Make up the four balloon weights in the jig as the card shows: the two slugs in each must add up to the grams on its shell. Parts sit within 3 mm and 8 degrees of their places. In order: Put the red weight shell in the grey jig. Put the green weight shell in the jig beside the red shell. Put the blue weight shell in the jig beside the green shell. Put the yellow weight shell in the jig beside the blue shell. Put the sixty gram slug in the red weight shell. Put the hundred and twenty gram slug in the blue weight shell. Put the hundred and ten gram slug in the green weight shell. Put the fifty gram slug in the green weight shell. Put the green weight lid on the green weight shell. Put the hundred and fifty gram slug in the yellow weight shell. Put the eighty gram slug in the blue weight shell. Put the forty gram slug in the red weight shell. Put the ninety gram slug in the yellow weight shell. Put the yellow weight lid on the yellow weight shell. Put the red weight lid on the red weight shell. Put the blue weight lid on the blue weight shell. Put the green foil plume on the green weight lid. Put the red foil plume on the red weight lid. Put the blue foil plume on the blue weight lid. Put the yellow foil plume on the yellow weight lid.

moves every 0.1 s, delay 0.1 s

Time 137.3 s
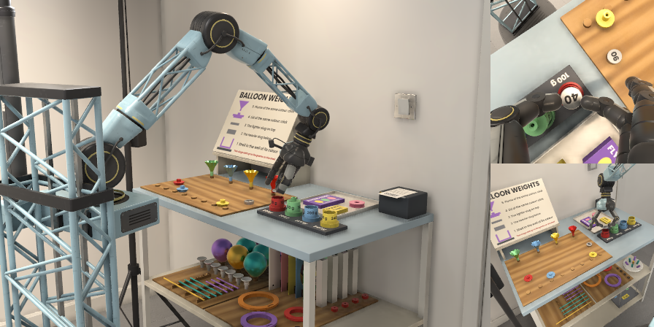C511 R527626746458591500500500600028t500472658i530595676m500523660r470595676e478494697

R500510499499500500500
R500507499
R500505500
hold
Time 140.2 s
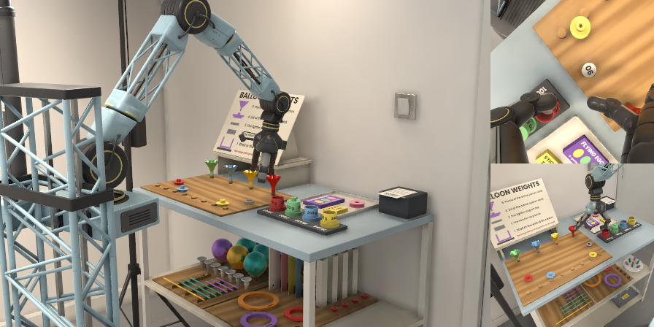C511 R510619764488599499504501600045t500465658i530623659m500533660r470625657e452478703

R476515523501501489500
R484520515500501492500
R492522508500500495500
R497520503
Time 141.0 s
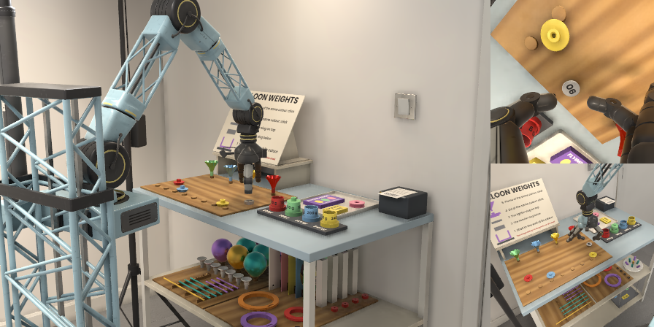C511 R503631771501600500505500600045t500465658i530623659m500533660r470625657e448479711

hold
R500508500
R500515500500500501500
R500518500
R500516500
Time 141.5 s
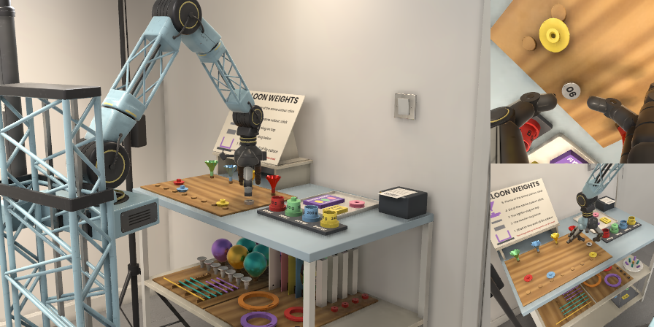C511 R503635771500600500505500600045t500465658i530623659m500533660r470625657e450481713

R499513500
R500509500
R500504500
R500501500
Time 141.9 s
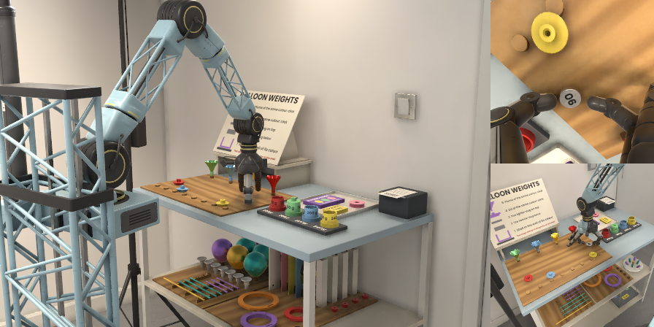C511 R503640771500600500505500600045t500465658i530623659m500533660r470625657e452483715

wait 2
Rt500502500i500502498m500496500
Rt500503500m500495500
Rt500504500m500495500
Rt500506500m500495500
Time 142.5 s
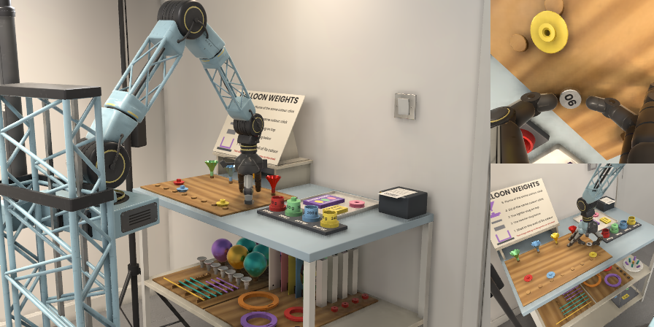C511 R503640771500600500505500600040t500466658i530622659m500529660r470625657e452483715

Rm500495500
Rt500504500m500495500
Rt500503500m500495500
Rt500503500m500495500
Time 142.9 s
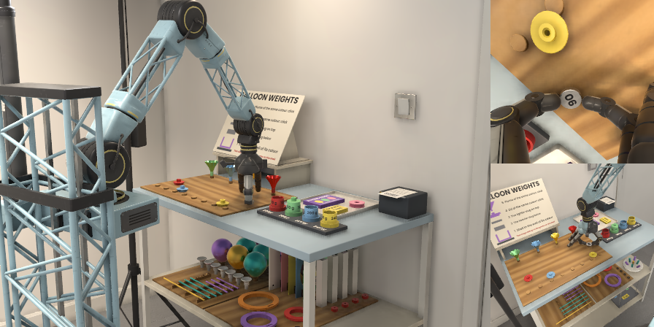C511 R503640771500600500505500600029t500471658i530622659m500524660r470625657e452483715

Rt500499500m500499500
Rt500502498i500501499m500495497r500497503
Ri500499501r500493506
Rt500504498i500498502m500494498r500493506
Ri500497502
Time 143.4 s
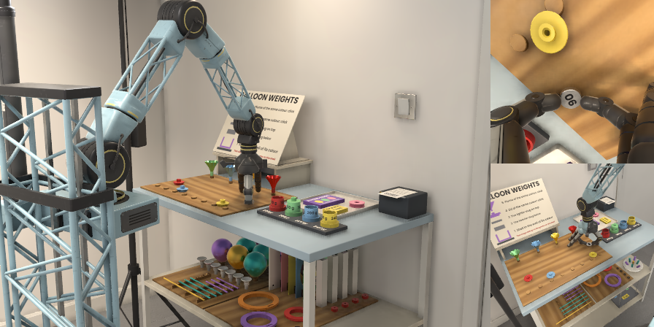C511 R503640771500600500505500600028t500471658i530620661m500522660r470620661e452483715

R500499500t500505498i500496503m500493498r500494505
R500498500t500506498i500496503r500493505
R500496500i500493505m500491497
R500494500t500507498i500492505m500490496r500496503
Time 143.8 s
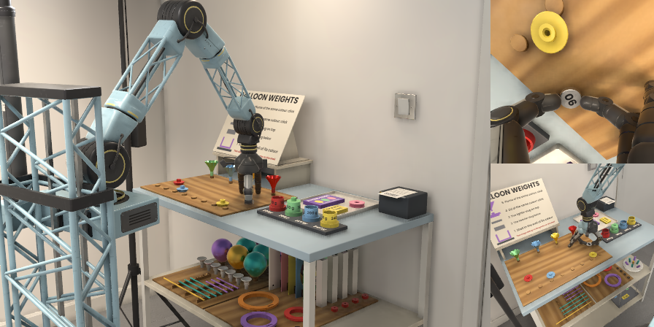C511 R503640771500600500505500600027t500472658i530616664m500522660r470613666e452483714

R500491500t500507497i500493505m500489495r500494504
R500486500t500508496i500492505m500488494r500494504
R500479500t500509496i500492505m500487494
R502474498r500496502
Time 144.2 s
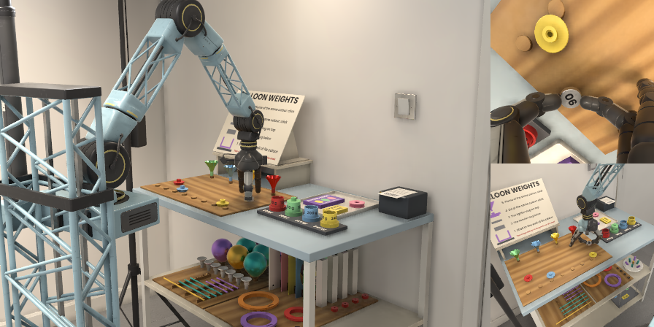C511 R503635771500600500505500600027t500472658i530607671m500522661r470607670e449480712

R504471495i500495503r500496502
R509471490i500496502r500495503
R515473483r500495503
R521477476
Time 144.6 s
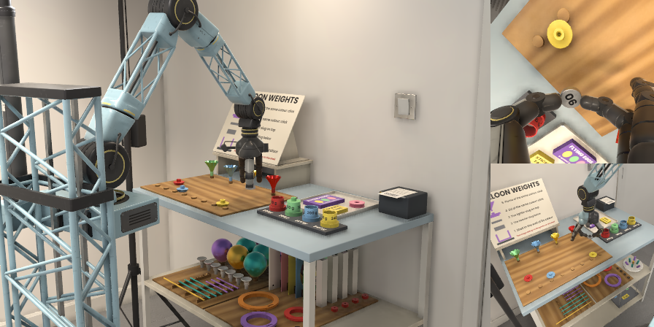C511 R505622768500600500505500600027t500472659i530600674m500522661r470602673e446475705

R527481469i500497501
R531486464
R534489461
R535492461i500498501
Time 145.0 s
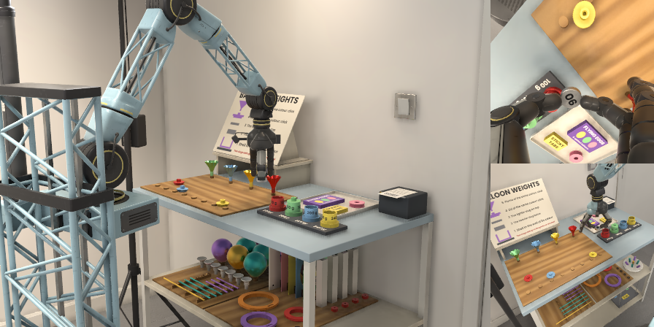C511 R517615754500600500505500600027t500472659i530597676m500522661r470599675e448473696

R534496461
R534500461
R534502461
R535503461
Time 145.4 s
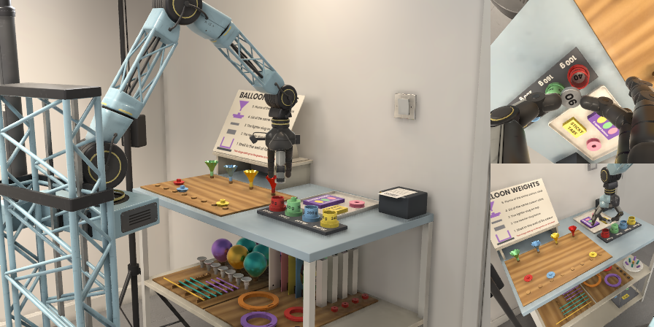C511 R532614737499600500505500600027t500472659i530595676m500522661r470599675e454474690

R534505460
R534507460
R534507461
R533508462
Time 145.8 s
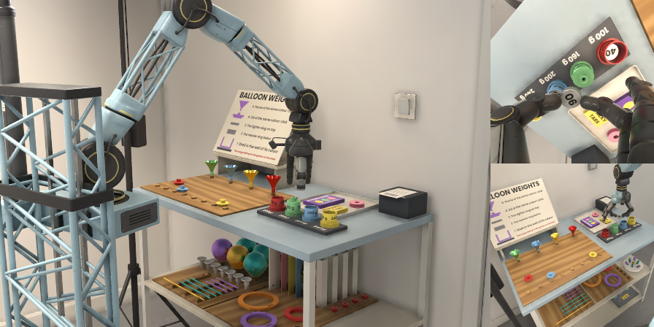C511 R547616719499600500505500600027t500472659i530595676m500522661r470599675e463478685

R532508463
R529508467
R524507473
R517506480
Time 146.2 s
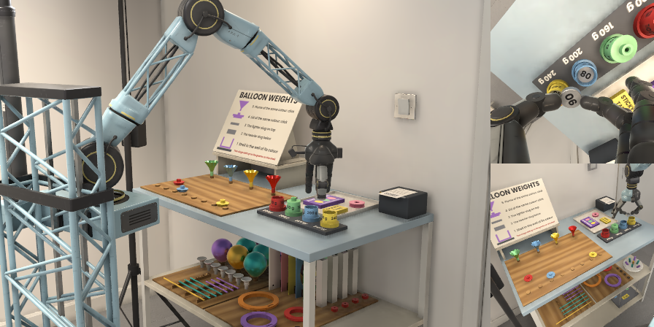C511 R560620704499600500505500600027t500472659i530595676m500522661r470599675e471483679

R510505487
R505503493
R502501498
hold
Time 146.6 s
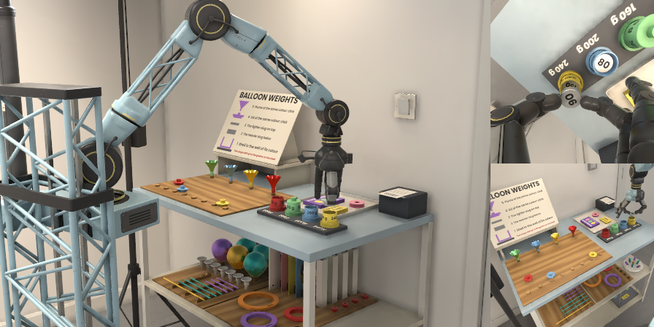C511 R564622699499600500505500600027t500472659i530595676m500522661r470599675e473485678

hold
hold
R499505500
R499511500500501499500
R499513500
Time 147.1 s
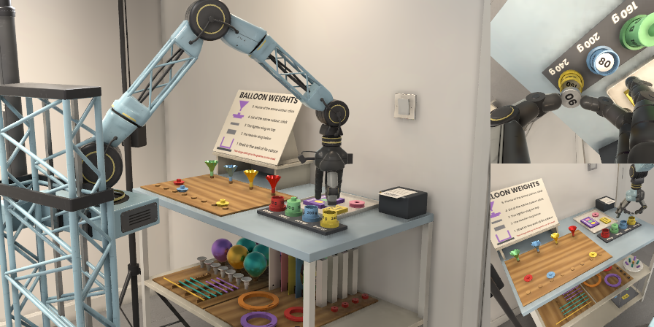C511 R564623699500600500505500600027t500472659i530595676m500522661r470599675e474485679

R499511500
R499509500
R500507500
R500505500
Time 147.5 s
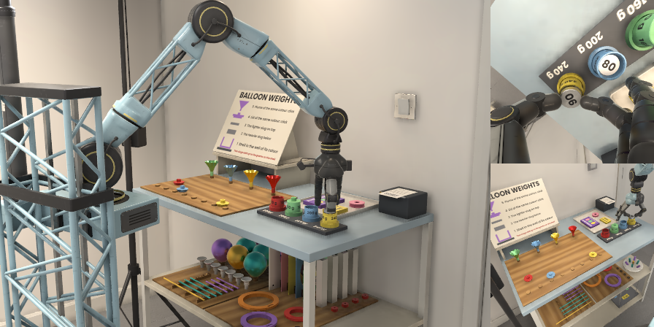C511 R564628699500600500506500600027t500472659i530595676m500522661r470599675e476487679

R500504500
hold
hold
Rt500504498m500493497
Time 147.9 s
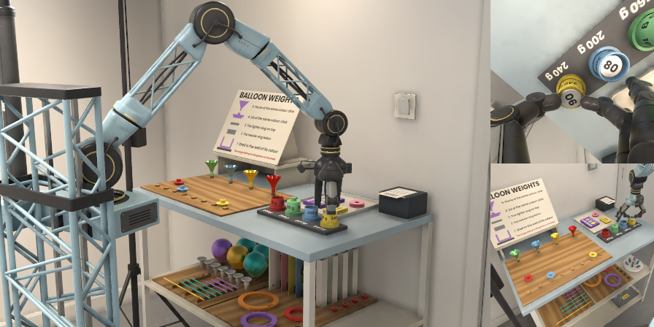C511 R564629699501600500506500600027t500472659i530595676m500522661r470599675e476487679

Rt500500501m500499500
Rt500499500m500501500
hold
Rt500498500m500502500
Rt500497500m500503500
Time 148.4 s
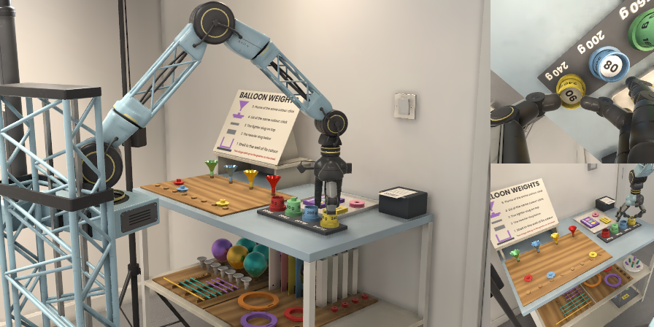C511 R564629699501600500506500600028t500471658i530595676m500522660r470599675e476487679

Rt500493500i500502499m500507500r500502499
Rt500489502i500515492m500513500r500513492
Rt500489500i500517491m500514500r500519488
Rt500494500i500516490m500509500r500518487
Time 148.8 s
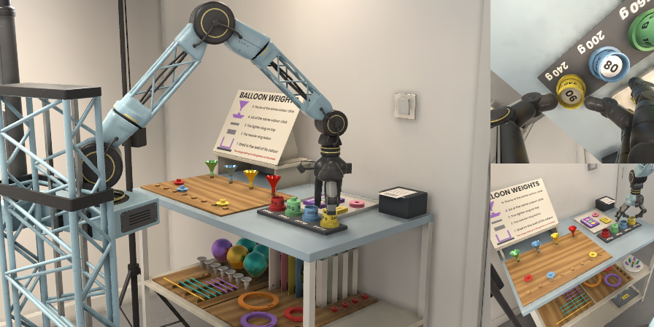C511 R564630699501600500506500600048t500463659i530607671m500533660r470610669e476487679

R500497501t500501499i500514490m500501500r500512491
R499492501t500504500i500512490m500497500r500508493
R494489505i500510492
R486489510t500502500r500502498
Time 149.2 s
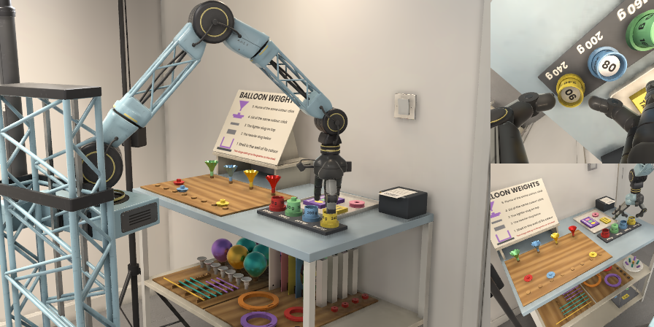C511 R563627700501600500506500600047t500464658i530622659m500534660r470621660e474486679

R476491518r500505496
R468492524i500501499
R462493528r500503497
R460494530
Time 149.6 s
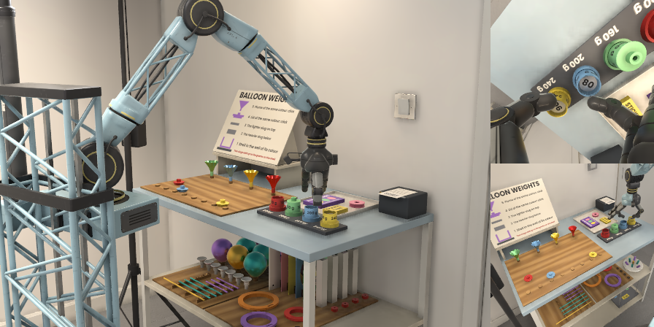C511 R550623710501600500506500600046t500464658i530624657m500533660r470625657e465480683

R459495532
R458497532
R458499531500499501500
R459500531
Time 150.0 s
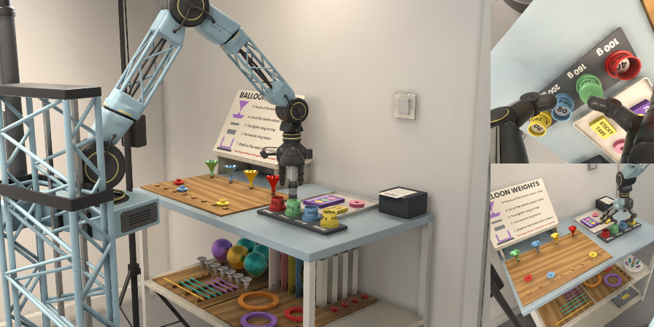C511 R532622724501600500506500600046t500464658i530625657m500533660r470625657e455474687

R459501532
R458502532
R459503531
R459503531
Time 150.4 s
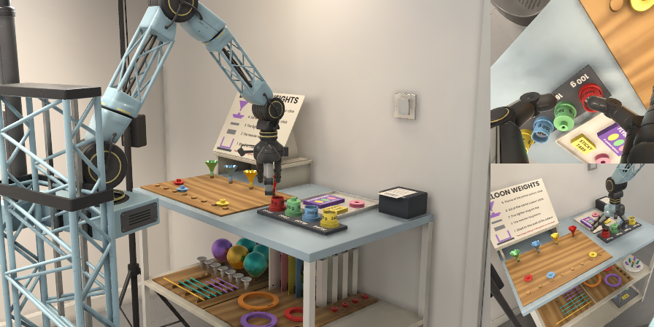C511 R514623738501600500505500600046t500464658i530625657m500533660r470625657e446471692

R459504531
R459504532501500501500
R459505531
R459504531
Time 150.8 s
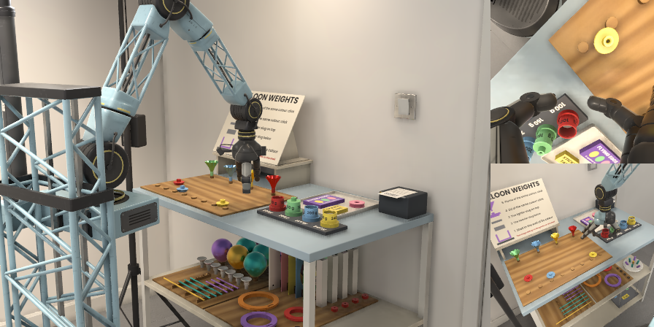C511 R497625751500600500506500600046t500464658i530625657m500533660r470625657e440470697

R460504530
R466504526
R474503520
R483502513
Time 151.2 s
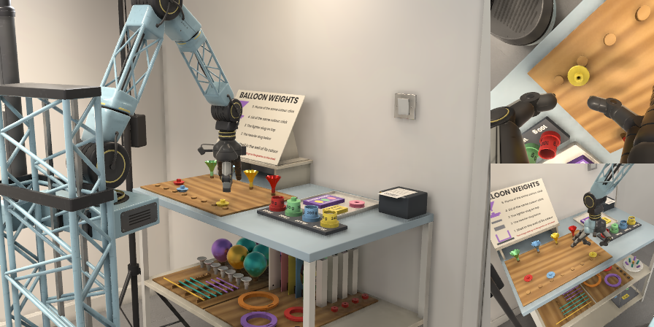C511 R482626763500600500506500600046t500464658i530625657m500533660r470625657e435470703

R491502507
R497501502
R499500500
hold
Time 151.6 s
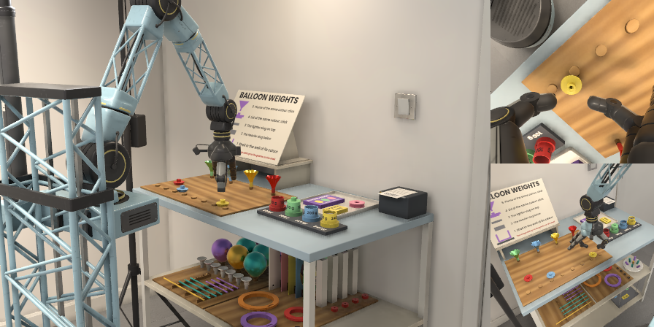C511 R479627765500600500505500600046t500464658i530625657m500533660r470625657e434470704

hold
R500504500t500502500m500496500
R500508500t500505500m500493500
R500513501t500509500m500495500
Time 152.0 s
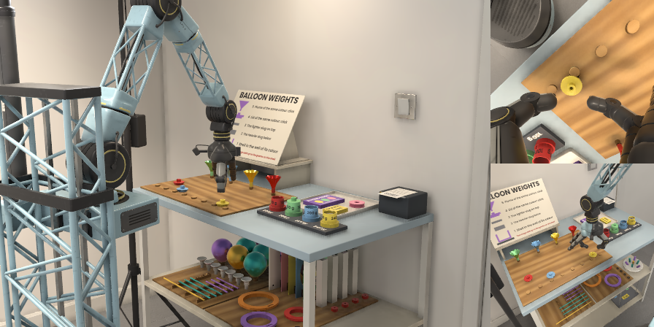C511 R479629765500600500505500600041t500466658i530625657m500530660r470625657e435471704

R499515501499499500500t500506500m500495500
R499516500t500504500m500495500
R500515500500500500500t500503500
R500511499
